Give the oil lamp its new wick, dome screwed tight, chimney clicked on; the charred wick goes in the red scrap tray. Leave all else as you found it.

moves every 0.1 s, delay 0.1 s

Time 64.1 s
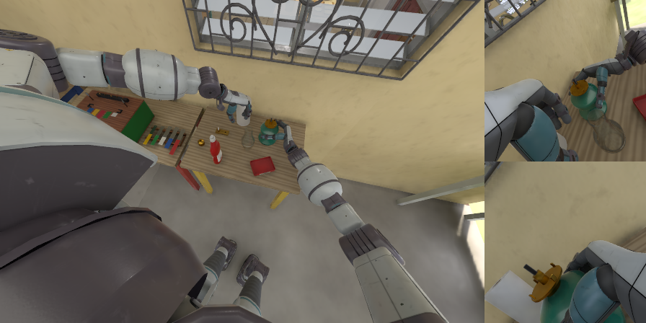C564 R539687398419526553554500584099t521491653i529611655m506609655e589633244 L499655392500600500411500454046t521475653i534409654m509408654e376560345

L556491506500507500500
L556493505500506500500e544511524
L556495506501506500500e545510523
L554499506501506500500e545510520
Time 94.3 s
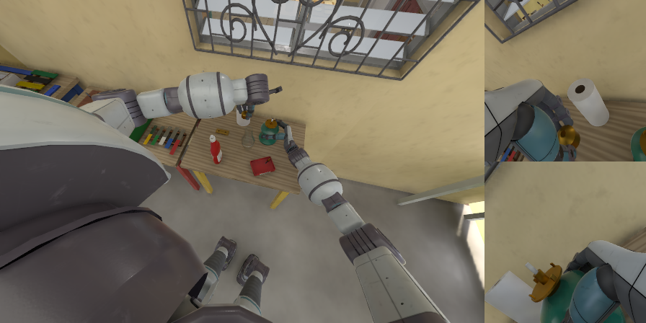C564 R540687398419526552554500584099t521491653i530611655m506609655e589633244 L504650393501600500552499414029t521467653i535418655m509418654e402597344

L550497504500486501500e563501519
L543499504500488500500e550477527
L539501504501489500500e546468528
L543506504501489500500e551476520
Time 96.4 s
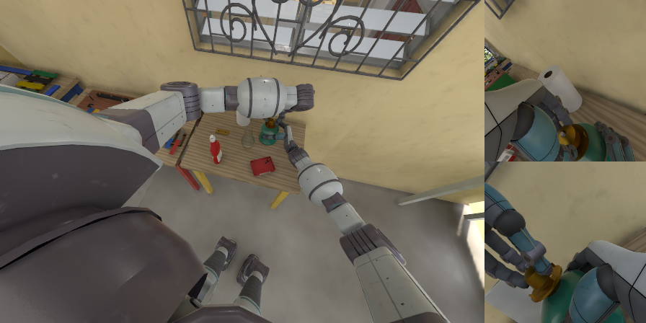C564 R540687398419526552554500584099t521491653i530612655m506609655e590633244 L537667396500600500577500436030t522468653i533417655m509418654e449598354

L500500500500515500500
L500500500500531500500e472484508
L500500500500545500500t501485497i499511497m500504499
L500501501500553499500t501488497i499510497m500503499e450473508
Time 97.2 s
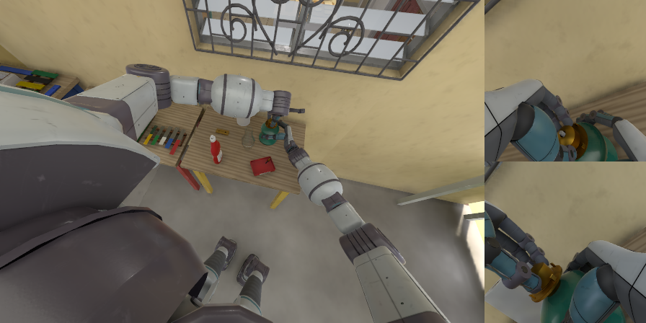C564 R540687398419526553555500584099t521491653i529612655m505609655e590633244 L537668397498600501481500402030t522468653i533417655m509419654e420582359

L502500498499551498500t498482496m500505498
L503501497498546498500m500502499
L504501497498540498500t487484496m500502500e493474507
L505501496498530498500t480485496m500501500
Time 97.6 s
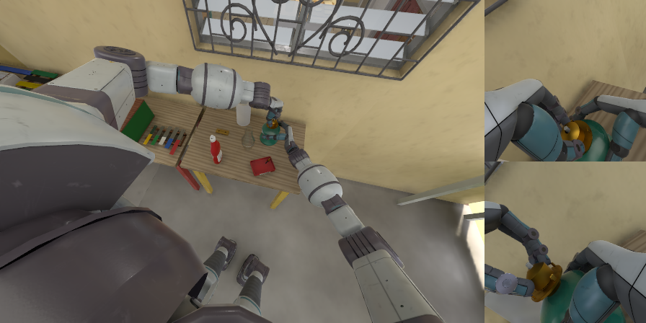C564 R542687397421527555557500582099t522491653i529611655m505609654e589635242 L537667398498600501430500428028t538466653i529412656m509423652e412575359

L504501495498520499500t474486496i505518496
L504501493498515499500
L504501493498514499500
L504501493499515499500
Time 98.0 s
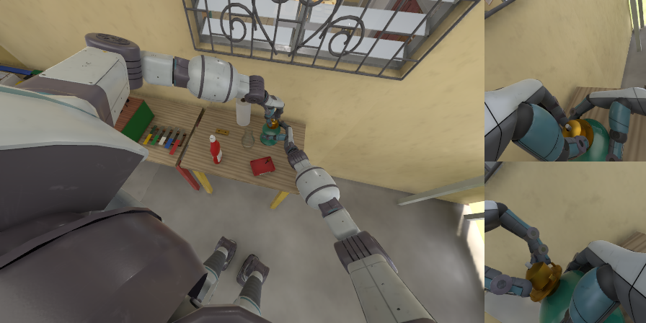C564 R542687397423527558560499580098t523490653i529610654m506608654e585637239 L537667399500600501416500446026t545465652i526411656m508424652e412569361

L504501493499516500500e507485506
L504501492498517500500t470486497i507519497e509481507
L504501492498517500500t477486498i506518497e510481508
L503502492498517500500
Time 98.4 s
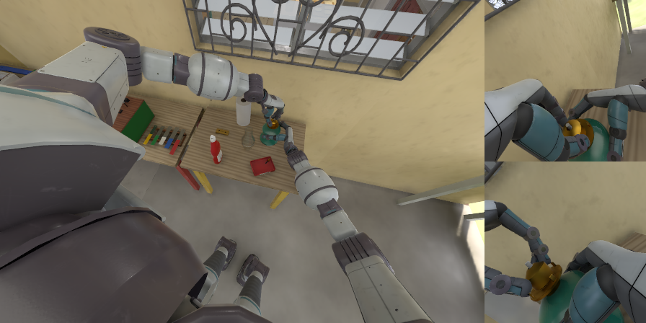C564 R543687397424527559561499579098t524490653i529610654m506608654e584638239 L537667399500600502411501454025t548463651i526411656m508424652e413566362

R493499504 L501502495499515501500t498483495m500501500
L501502497499512500500t508482495m500504499
L501502497498510500500
L501502496498509500500
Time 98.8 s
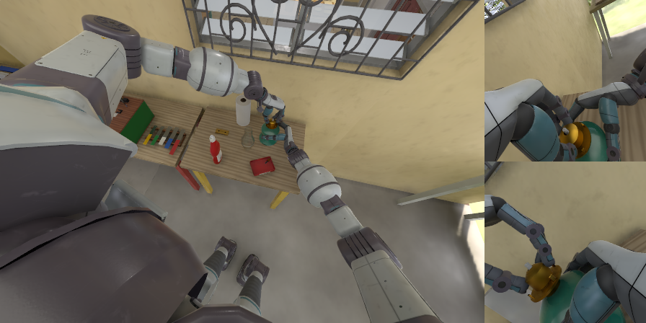C564 R541687397420526554556500583098t520490653i530610655m506608654e589634242 L537667398501600501404501472027t524466653i533414656m509423653e415561364

L502502495499508501500
L503502495499508500500
L503502496499513500500
L503503496499519500500
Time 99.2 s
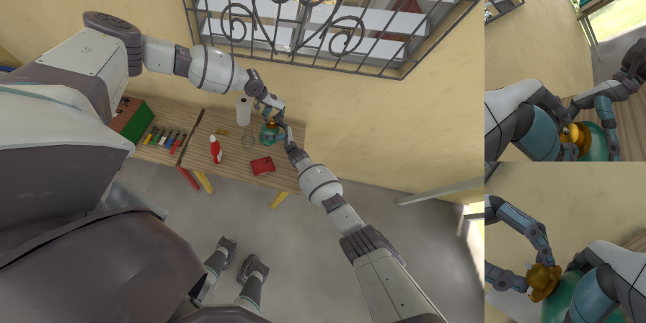C564 R540687397419526553555500584099t520490653i530610655m506608654e589633243 L537667398500600501402500481027t525466653i533414656m509423653e416561364

L503503496499523501500e506525495
L503502495499524500500e506533492
L502502495499525500500e509535492
L502502494499532500500e518539492
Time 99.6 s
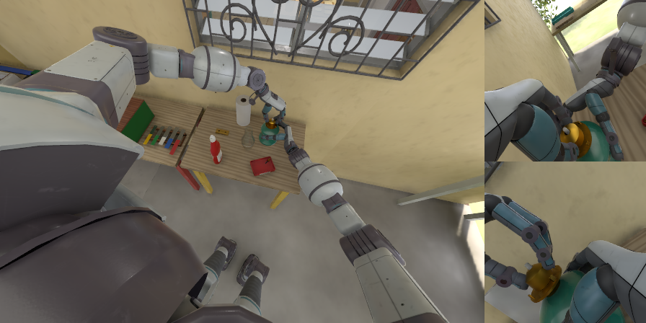C564 R540687397419526553555500584099t520490653i530610655m506608654e589633243 L538667398500600501401500510027t525466653i533414656m509423652e417569363

L502502494498540501500e531539494
L501502494498544501500e542526498
Rt503535505i499472499m500488499 L501502495499543501500e547511503
L499502494499534501500e538502504
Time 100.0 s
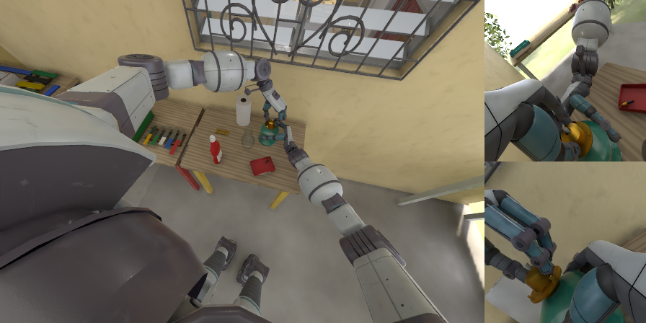C564 R540687397419526553555500584098t521490653i530609655m506607654e589634243 L538667398501600501418500557027t529467654i531414656m509425652e428582361

L497502494498519502500
Rt502537505i499476498m500491499 Lt492482495i502515496
Rt501546505i500475497m500489498
L498502496t502483495
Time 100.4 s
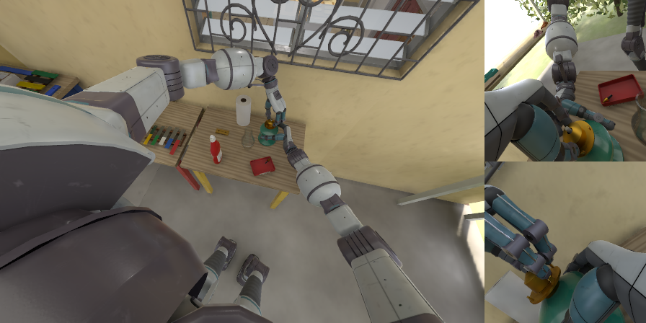C564 R540687397420526553555500583099t521488652i529608655m506607655e588634243 L539667398502600501438500578024t521466653i533416656m509426652e437582362

Lt506487497i499510497
Rt501541504i500473498m501486498 L499502497499499502500t504495499i500503499
L498502498499498502500t502499500i500499500
L498501498499498501500t503500500i500498501m500499500
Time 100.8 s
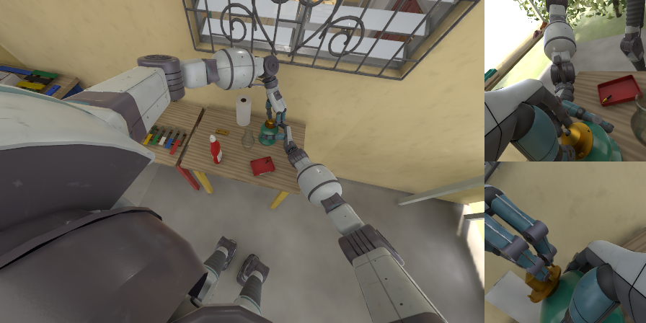C564 R540687397419526553555500584097t521491653i530610655m506608654e589634244 L539667397501600501438500578025t518467653i533417655m509426652e438582362

Li500497501m500498500
L498501497499496501500t503500500m500498500
L499501497499491501500t503502500i500494500m500496500
L499502497499480501500t504505500i501490500m500491501
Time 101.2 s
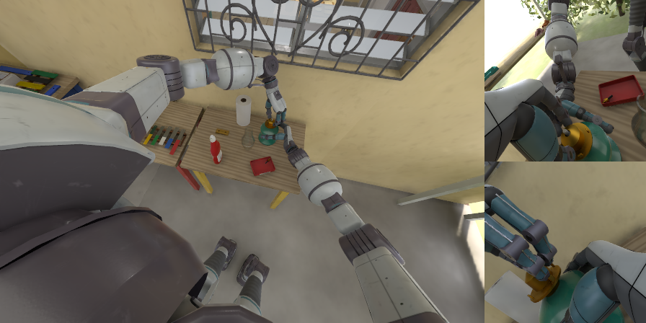C564 R540687398419527553555500584098t521492653i530611655m506609655e589633244 L539667398500600501434500575028t518469653i532417655m509424652e436582361

Ri499471498 L498501498499469500500t505509500i501485499m500487502
L498501498499460500500t504512500i502482500m500486502e458493496
L499500499499457500500i501494500e461475502
L500499499500460499500t499502500i500501500m500495501e471462507
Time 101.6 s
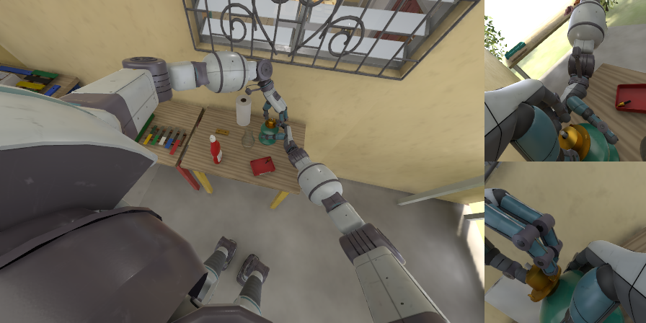C564 R540687398419527552554500584098t521492653i530612655m506609655e589633244 L538668397499600500412499547051t522478653i533403655m509411654e425582360

L499500499500467499500t499498500i500504500e480465506
L498501499499473499500t499497500i500503500m500499500
Rt503538504i499469498 L498501499499475499500t499498500e491482503
L499500499500476500500e495481504
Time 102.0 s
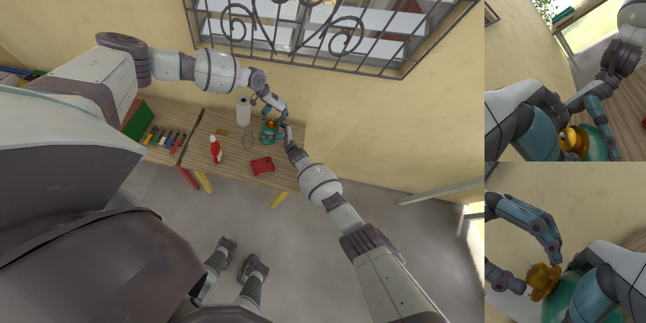C564 R540687398419526552554500584098t520492653i530612655m506609655e589633244 L538668398500600500400500497054t522480653i534405655m509406654e416567363

L500499499500477500500
L500500498500477500500
L500501498500477500500
L500500499500476500500
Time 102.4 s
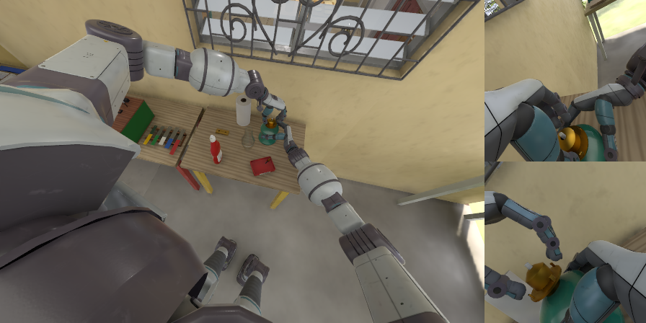C564 R540687398419526552554500584099t520491653i529612655m506609655e589633244 L538668397500600500406499465053t521479653i534405655m509406654e413566363

L500500501500475500500e496517494
L500501500500469500500
L501500500501463500500
L500501500501457500500e512527495
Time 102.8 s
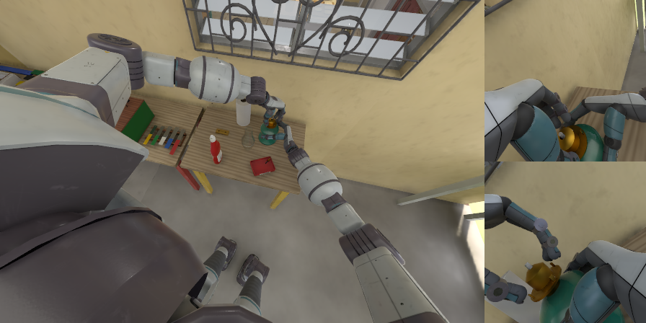C564 R540687398419526553554500584099t520491653i529612655m506609655e589633244 L538668397500600499422499437053t521479653i534405655m509406654e412571361

L500500500501451501500
L501500500501447501500e535527499
L501500500501445501500
L501501500500444502500e551526498
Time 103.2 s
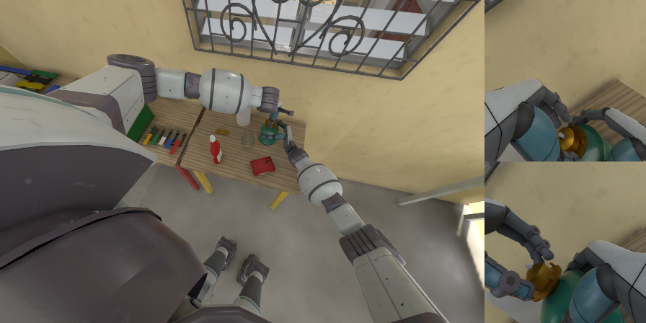C564 R540687397419527553554500584099t520491653i529612655m506609655e589633244 L538667397502600500486500401053t521479653i534405655m509406654e424585358

L500502498499444502500
L501500499500446502500e555524494
L500501498500452503500
L500501498500463503500
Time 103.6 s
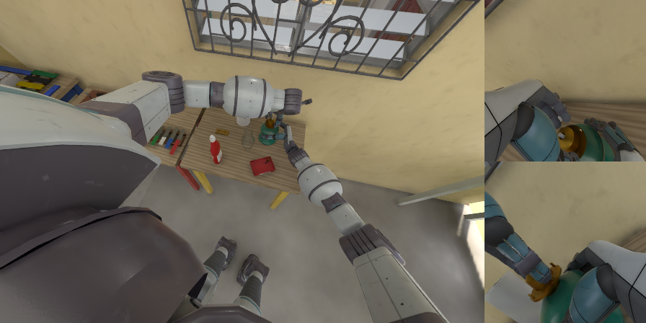C564 R540687398419526553554500584099t520491653i529612655m506609655e589633244 L538667397502600500558499419053t521479653i534405655m509406654e443595356

L500502498499480502500
hold
Rt504538504
hold
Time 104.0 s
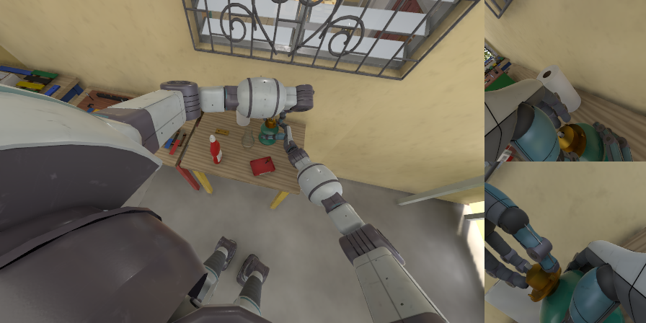C564 R540687398419526553554500584099t520491653i529612655m506609655e589633244 L538667397501600500577499436053t521479653i534405655m509406654e448597355

Li500501500
Lt500496500i500505500m500504500
Lt500492500i500508500m500507500
Lt500490500i500510500m500510500
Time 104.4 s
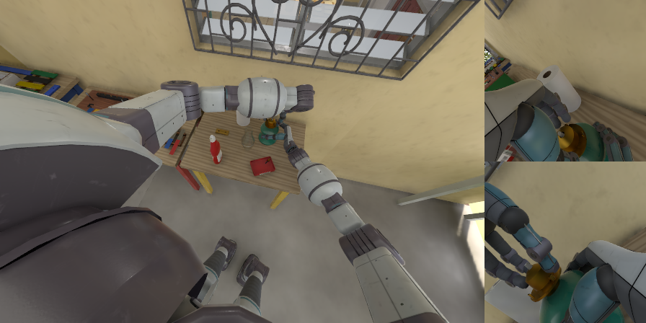C564 R540687398419526553554500584098t521492653i529612655m506609655e589633244 L538668397500600500576500436049t521477653i534408655m509408654e448597355

Lt500489500i500511500m500511500
Lt500490500i500511500m500511500
Lt500495500i500501500m500501500
Lt500496499i499502499m500502499
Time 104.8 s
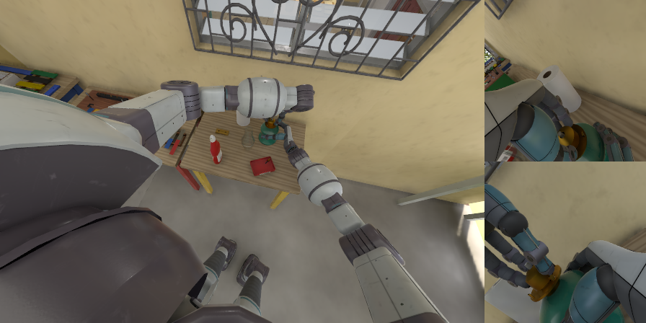C564 R540687398419526553554500584098t521492653i529612655m506609655e589633244 L537667397500600500576500436031t521469654i534418656m509417656e448597355

Lt501490497i499505498m500505497
Lt501485495i499509497m500509496
L500500499500501500500
L500500500500512500500t501483496i499511498m500511497e490492504
L501500500500528500500t501484496
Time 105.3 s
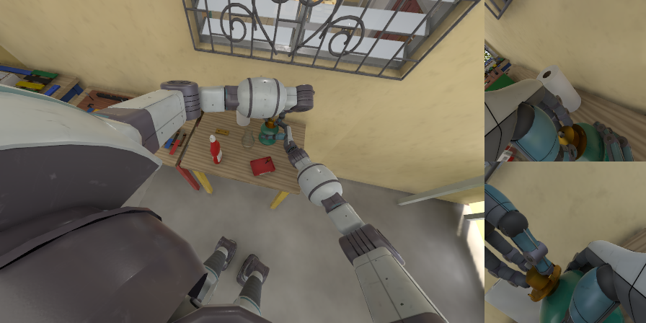C564 R540687397419526553554500584098t521492653i529612655m506609655e589633244 L537668397500600500576500435029t522467652i534418654m509416654e448597354

Rt503537504m500484498 L500500500500543500500e461479509
L499500499500552500500t501483496i498509497
L499501500500556499500e447473507
L500500500500558499500
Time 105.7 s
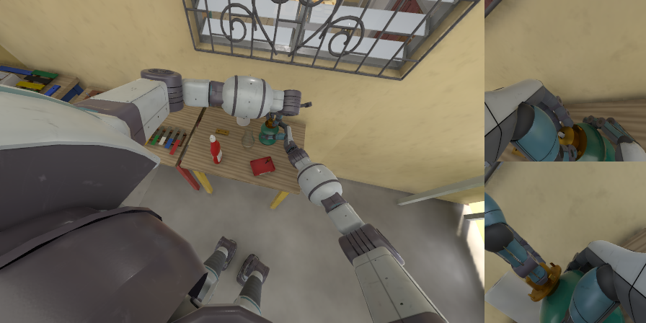C564 R540687398419526553555500584098t521492653i529612655m505609655e589633244 L538668397499600500525500403029t521468653i534419655m509417655e436590358

L501500500500558499500e451471502
L501500500499557498500
L502500499499552498500m499506497e469472502
L502501498498547498500t495482496m499503499
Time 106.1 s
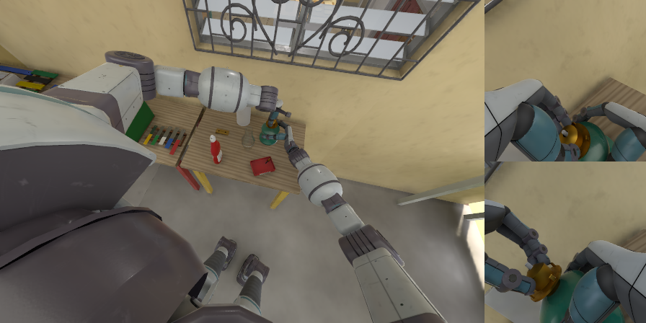C564 R541687398420527554556499583097t522492653i529611655m505609654e589634243 L537667398498600501450500413030t526468653i531415655m509422653e417579359

L504501496498542498500t496484496i502515497m500502499
L506502495498531497500
Rt501542503i500473498m501487498 L506502494498519498500t501487496i502516496m500503499
L505502492498512499500i502514497e504490504
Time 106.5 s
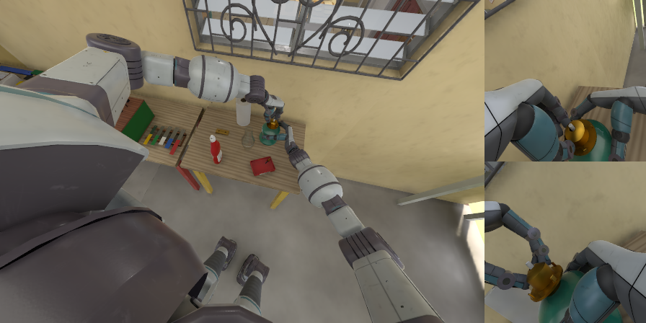C564 R542687397420526554556499583097t522491653i530610655m506608654e589635242 L537667400499600502415500447017t521459651i531417655m509426651e412569361

L505502492498510499500
L504502493498509499500
L504503493498509500500
L503503492498509500500e507489506
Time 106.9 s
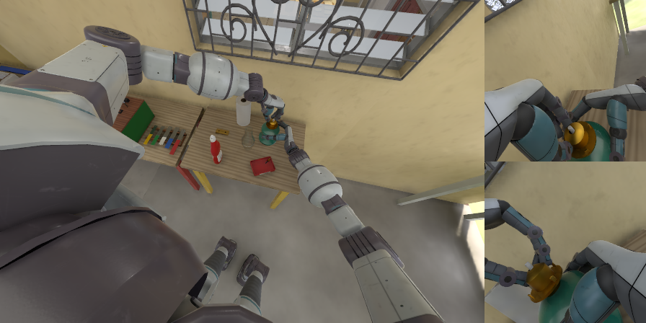C564 R541687397420526554555499583096t521492653i531610655m506608654e589634243 L537667400500600502410501457016t518460651i532420655m509427651e413566363

L503503492498509500500e508487506
L503503492498509500500
L504503492498509500500
L503503492498509501500
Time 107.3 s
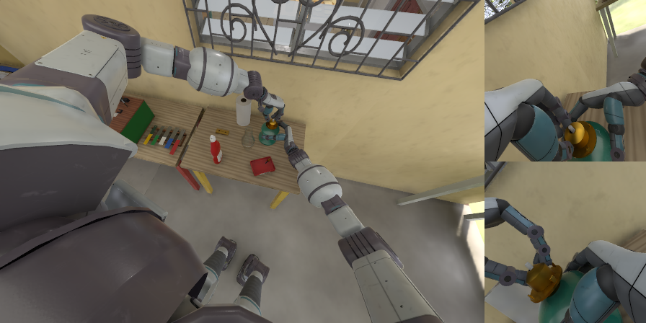C564 R541686397420526554556499583096t521492653i531609655m506608654e589635242 L538667400501600502406501465016t519460651i531420655m508427651e414562364

L503504492498509501500
L503504491498509500500
L503504491498509500500
L503503491498510501500e506498502
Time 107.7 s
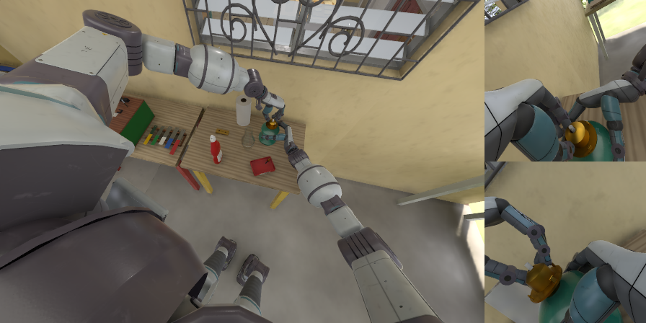C564 R541687397420526554556499583097t521491653i531609655m506608654e588635242 L538667400501600502403501474016t520461652i531420654m508427651e416560365

L503504491498510501500e507499502
L503504490498510500500e505501501
L502504490497510500500
L502504490497510501500
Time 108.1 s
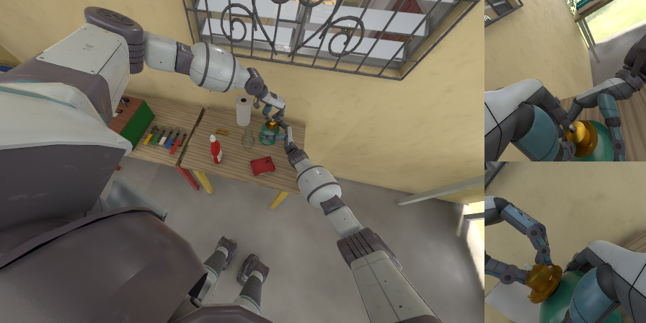C564 R541687397420526555556498583097t521491653i531609655m506608654e588635242 L538667400501600502401501486017t522461652i530421654m508427651e418559365

L502504490497510501500
L502504490498511501500e500515497
L502504490498511500500e499518496
L501504489497511500500e500517496
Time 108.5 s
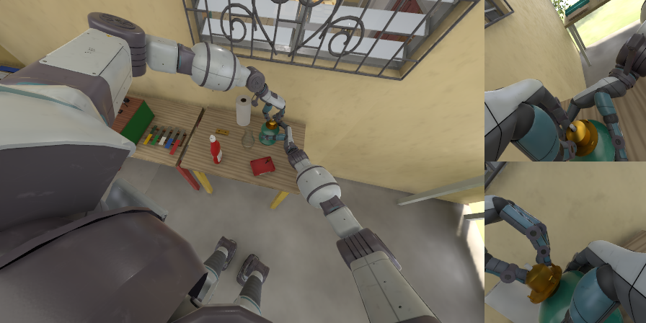C564 R541687397421526555557498582097t521491653i531609655m506608654e587635241 L538667400500600502400500495017t524462652i530422654m508427651e418561365

L501504489497511500500e501515496
L501503493498510501500e502514497
L500503493498509501500t510489498i499511497e502514497
L500503493498509501500e503513497
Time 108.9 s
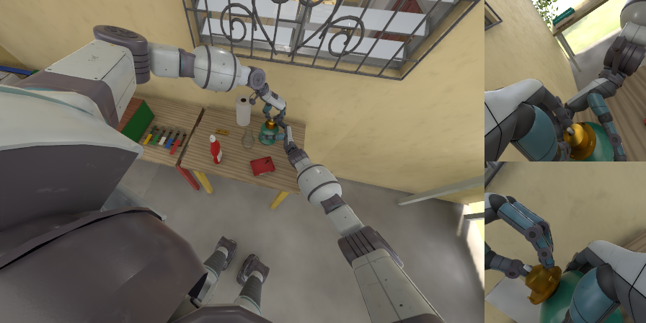C564 R540686397419526553555499584096t520492653i531609655m506608654e588634242 L538667399501600502400500507015t514459651i533420655m508428651e418567363

L500502493498508501500t513490498e503511497
L500502494499508501500e503511497
L499503494499508501500t514489498i499511497e503511497
L500503494499516501500e508519496
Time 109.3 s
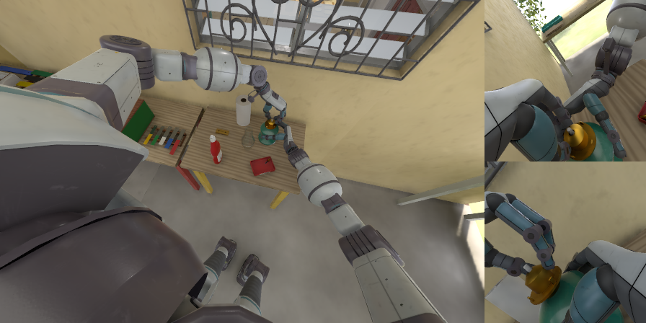C564 R540686397419526553554499584096t520491653i531609655m506608654e589634243 L539667399501600501402500519015t514459651i533420655m508428651e419571363

L500503494498530501500e520532493
Rt505542504 L500503493498541501500e534530496
L499503494498543501500t514488497i499512496
L498502495499539502500
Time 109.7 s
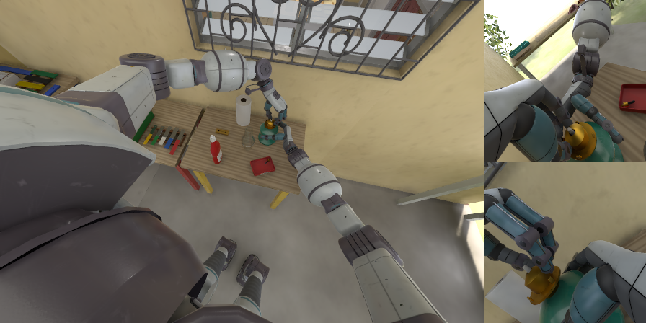C564 R539686397419526553554499584097t520491653i531609655m506608654e589634243 L539667398502600501418501557016t516460652i533420655m508428651e427581361

L497502495499525502500
L496502496499511502500
hold
hold
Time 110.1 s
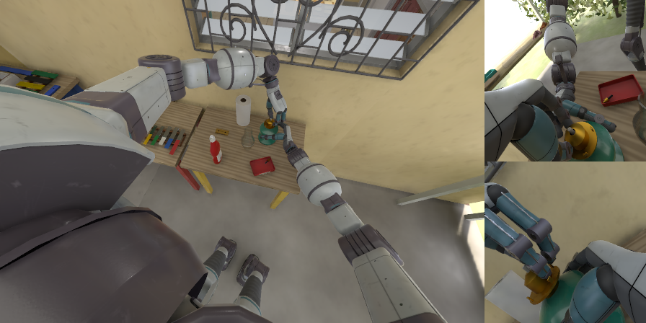C564 R539687397419526553554499584098t521490653i531610655m506608654e588634244 L539667398502600501439500579016t517461652i533421655m508428651e438582362

hold
L497502498499498501500t507493498i499506498
L497502498499497501500t500499500i500501500
L496502498t500501500i500499500m500499500
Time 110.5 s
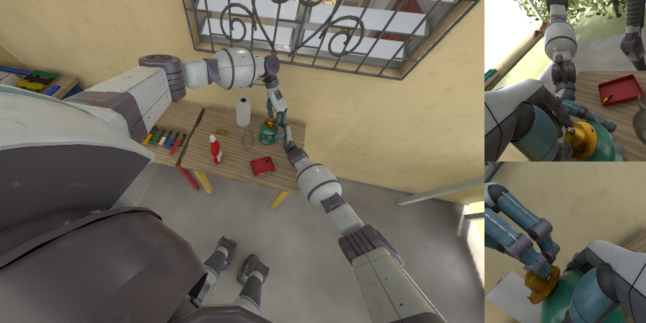C564 R539687398419526553554499584098t521491653i531610655m506609654e589634244 L540667398501600501437500578017t516461652i533421655m508428651e438582362

L496502498499498501500
L496502498499496501500t503501500i500498500m500498500
L497501498499491501500t504501500m500498500
L497501498499480501500t505505500i501493500m500494500e476498498
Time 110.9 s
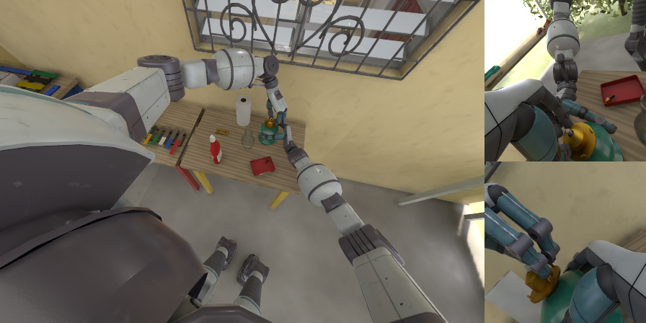C564 R539687398419527553554500584098t521491653i530611655m506609654e589633244 L540667398501600501434500575019t513462651i532421654m509426651e437582362

L496501498499468501500t509511501i501488500m500489502
L496501498499460500500t511515502i502483500m500485503e457491496
L497501497499457500500t512517501i501482500m500486502e460477500
Rt501539503i499471498m500485498 L499499498500460499500t508513500i500494500m500491501e470463506
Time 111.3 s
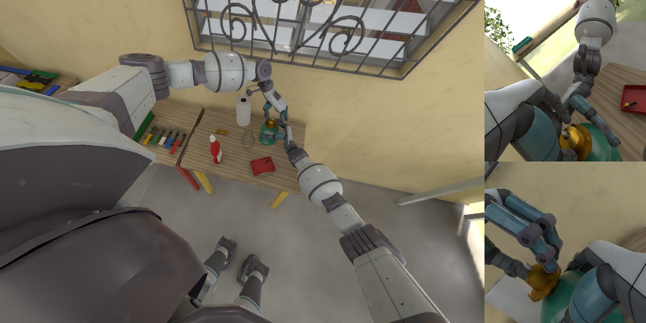C564 R540687398419527552554500584097t522493654i530612655m506610654e590633244 L539668398500600500409499540047t521476653i534406654m509412653e426581361

L499499499500467499500t501503500i500501500e481465507
L499501499499473499500t496496501m500498501
L498501499499476500500e492482503
L499500499500477500500t497496500i500501500e495481504
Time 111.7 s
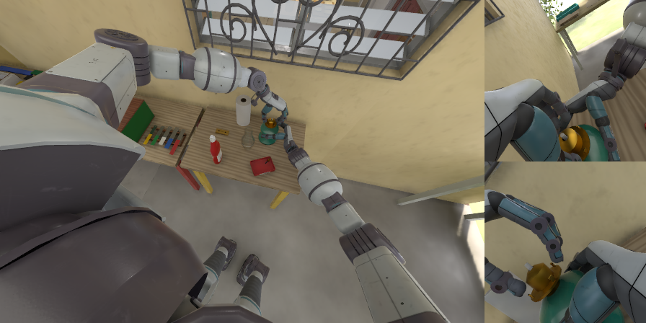C564 R540687398419526552554500584096t522494654i529612654m505610654e589633244 L539668398499600500400499493055t522481653i534404654m509405655e417567363

L500499499500477500500
L500501498500477499500
Rt500538503i500470498m502484498 L500501498500477500500
L499500499500477500500e493512495
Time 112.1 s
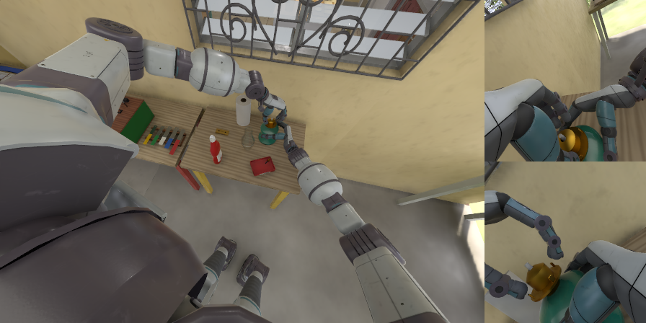C564 R540687398419526552554500584097t522494654i529612654m505610654e589633244 L538668397500600500406500466053t521479653i534405654m509405655e415563364

L500499500500476500500
L500500500500471500500
L501501500501465500500
L501500500501459500500e511526494
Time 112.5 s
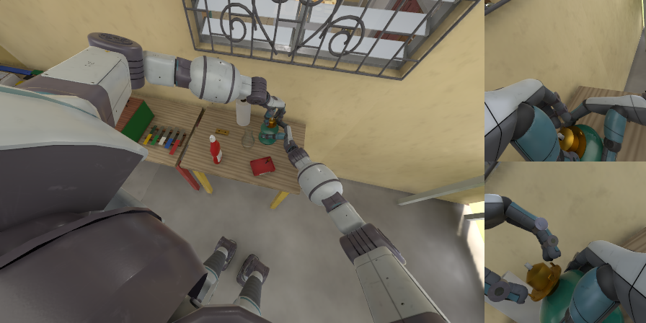C564 R540687398419527552554501584097t521494654i529613654m505611654e589633244 L538667397500600499425499434053t521479653i534405654m509405655e413570361

L501500499501452501500
L500499500501447501500e533526498
L500502498500445501500
Rt499537503i500469498 L500500500500444502500e549526499
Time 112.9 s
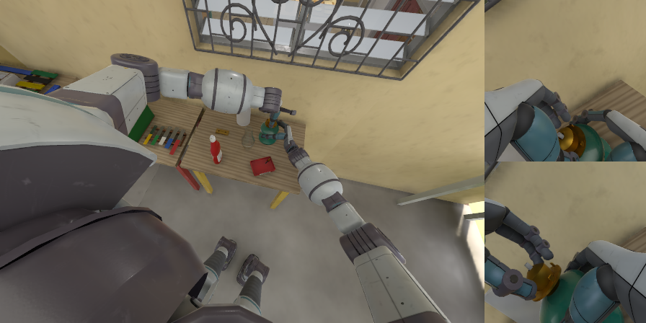C564 R540687398419527552554501584097t521494654i529613654m505611654e589633244 L538668398501600499483500402053t521479653i534405654m509405655e420581359

L500501498500444502500
L501500499500445503500e556524495
L501501498500451503500
L501500498500460502500
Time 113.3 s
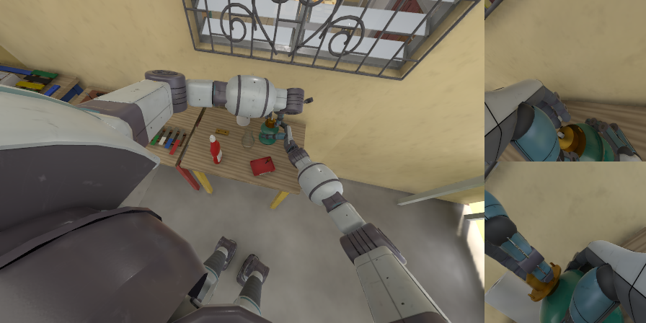C564 R540687398419527552554501584097t521494654i530613654m506611654e590633244 L538667398502600500556499417053t521479653i534405654m509405655e438591358

L499502497500477502500
hold
hold
L500500499499500501500
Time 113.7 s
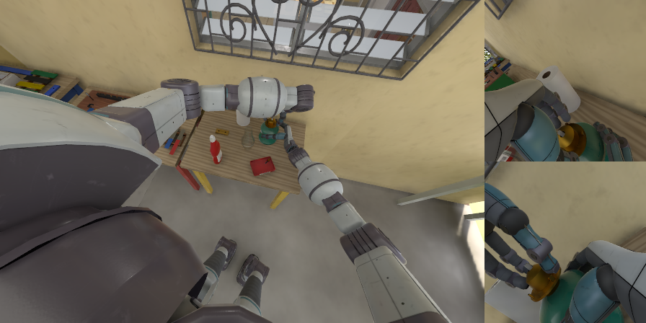C564 R540687398419527552554501584097t521494654i530613654m506611654e590633244 L538668397500600501576500435053t521479653i534405654m509405655e449596355

hold
hold
Lt500497500i500503500m500504499
Lt500493500i500506500m500508499
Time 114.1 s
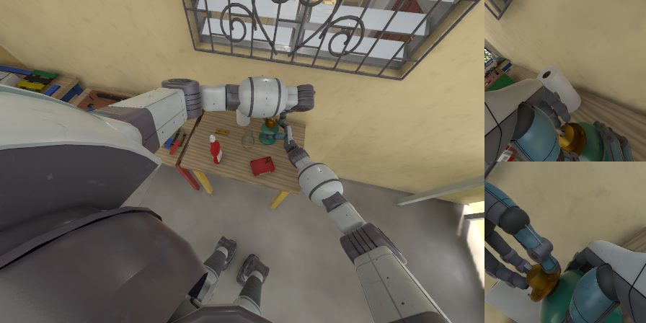C564 R540687398419527552554501584097t520494654i530613654m506611654e590633244 L538668397500600500576500436053t521479653i534405654m509405655e449596355

Lt500490500i500509500m500510500
Lt500489500i500511500m500511500
Lt500490500i500500501m500511500
Lt500494500i499501500m501500500
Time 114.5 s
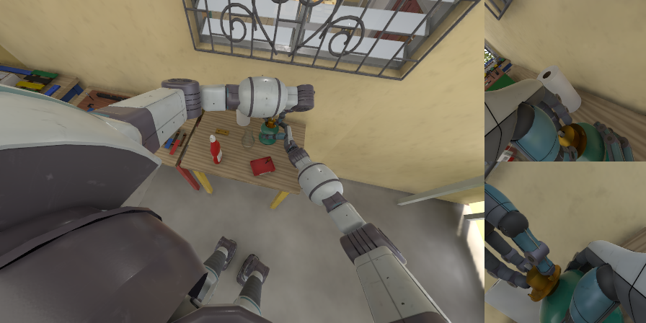C564 R540687398419527552554501584097t520494654i530613654m506611654e590633244 L538668397500600500577500436034t521468653i534412655m509416655e449596355

Lt501488497i499507498m500506497
Lt502475492i498515496m499514494
Lt504466487i498521494m499519492
hold
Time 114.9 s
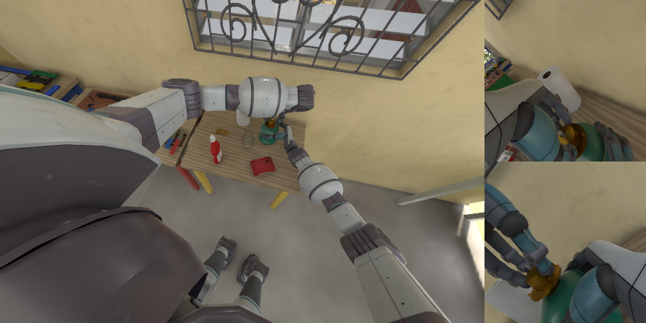C564 R540687398419527552554501584097t520494654i530613654m506611654e590633244 L538668397500600500577500436032t522467653i534411655m508416654e449596355

L501500500500510499500e492493504
L501500500500525499500
L501500501500540500500
L500500501500551500500t501466487i498513497e454476509
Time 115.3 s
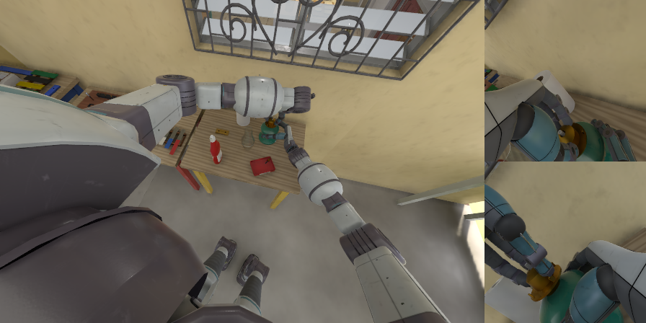C564 R540687398419527553555501584097t520494654i530613654m506611654e589633244 L538668397500600500561500421029t525466653i534417654m508417654e445594357

L500499500501547499500
L501499500501535499500
L502499501500524499500
L502499501500520499500
